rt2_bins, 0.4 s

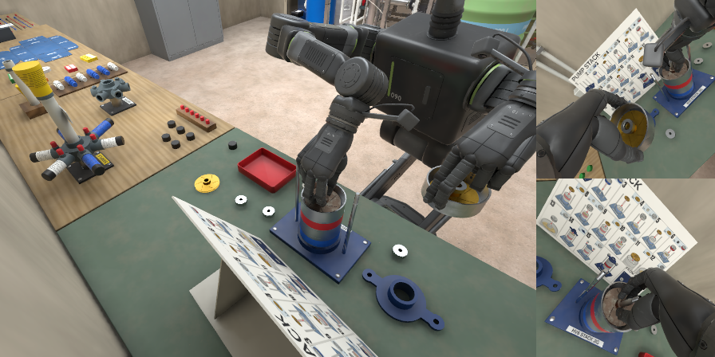R 526 132 151, 0 0 -100, 97 23 0, 12, tips 15 33 124, 24 61 125, 6 60 125, -10 41 58, -22 41 53. L 405 299 244, 0 0 -100, -100 2 0, 84, tips 15 2 125, 24 -99 126, 6 -96 126, -10 -43 56, -22 -42 50. Camera 818 417 583, -36 -63 -69, -84 54 -5

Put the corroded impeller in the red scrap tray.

0 128 128 167 128 128 128 254 128 128 128 128 128 128 128 128 128 127 129 127 128 129 127 128 128 128 128 128 128 71 128 128 128 128 128 128 128 128 128 128 128 128 128 128 128
